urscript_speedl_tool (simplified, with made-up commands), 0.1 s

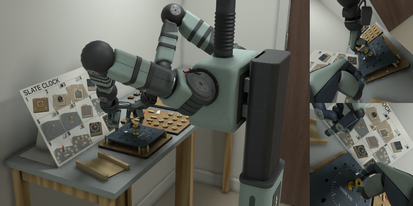R -75 666 1591, 0 100 0, -87 0 49, 18, tips 12 24 104, 19 54 105, 5 56 105, -8 36 47. L -140 631 1474, -1 100 0, -6 0 -100, 0, tips 18 -37 67, 14 -41 105, 5 -36 62, -8 -34 55. Base. Camera 741, 0 34 94, 100 0 0

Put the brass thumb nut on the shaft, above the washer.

right: speedl(in_tool([-0.001, -0.004, 0.024, 0.00, 0.00, 0.00]), a=5)
right: rq_move(246)
right: set_thumb([0.000, 0.000, 0.000])
right: set_index([0.000, 0.000, 0.000])
right: set_middle([0.000, 0.000, 0.000])
right: set_ring([0.000, 0.000, 0.000])
left: speedl(in_tool([0.000, 0.000, 0.000, 0.00, 0.00, 0.00]), a=5)
left: rq_move(255)
left: set_thumb([0.000, 0.000, 0.000])
left: set_index([0.000, 0.000, 0.000])
left: set_middle([0.000, 0.000, 0.000])
left: set_ring([0.000, 0.000, 0.000])
set_base([0.000, 0.000, 0.00])
